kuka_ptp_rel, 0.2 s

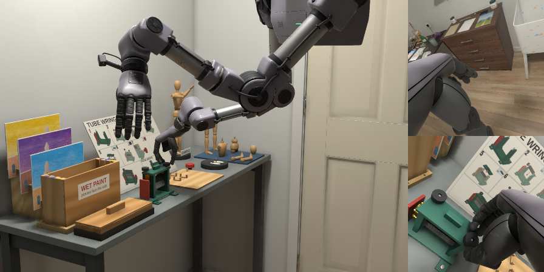R joints -18 16 97 -14 -54 54, 361 -427 129, -1 0 -100, 76 -64 -1, 27, tips 14 23 124, 22 66 125, 5 65 125, -12 42 56, -28 40 51. L joints 34 -12 91 131 108 -113, 597 198 373, 12 -2 -99, -13 -99 0, 96, tips 15 12 123, 26 -105 124, 5 -106 125, -16 -106 122, -40 -102 103. Torso joints 686. Base. Camera 760 1426 601, -28 -94 -20, -96 28 0

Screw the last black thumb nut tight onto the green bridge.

R: PTP_REL {A1 -2.44, A2 7.12, A3 1.83, A4 20.26, A5 8.40, A6 -26.40}
R: GRIP(28.6)
R: SET_thumb({thumb_x -0.1, thumb_y 1.7, thumb_z 0.0})
R: SET_middle({middle_x 0.0, middle_y 1.3, middle_z 0.1})
R: SET_ring({ring_x -0.2, ring_y -0.3, ring_z 4.4})
R: SET_little({little_x -0.4, little_y -0.6, little_z 3.4})
L: PTP_REL {A1 0.08, A2 0.06, A3 -0.06, A4 0.05, A5 0.00, A6 0.00}
